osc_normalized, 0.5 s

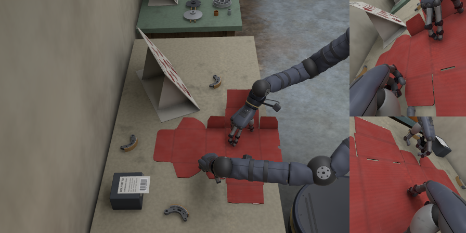R 547 -36 15, 3 2 -100, 72 70 3, 96, tips 15 -13 123, 23 104 125, 6 105 125, -10 40 66, -21 39 60. L 670 166 21, 4 -9 -99, -40 91 -10, 29, tips 16 -16 107, 16 -78 108, 6 -43 74, -10 -40 66, -21 -39 60. Base. Camera 666 1131 1251, 10 -72 -69, -100 -7 -7

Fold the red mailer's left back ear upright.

[0.000, 0.000, 0.000, 0.000, 0.000, 0.000, -1.00, 0.004, 0.007, 0.000, 0.000, 0.000, 0.000, 0.000, 0.000, 0.000, 0.000, 0.000, 0.000, 0.000, 0.000, 0.000, -0.002, -0.030, -0.138, 0.000, 0.000, 0.000, 0.39, 0.000, 0.000, 0.000, 0.000, 0.000, 0.000, 0.000, 0.000, 0.000, 0.000, 0.000, 0.000, 0.000, 0.000, 0.000, 0.000, 0.000, 0.000]
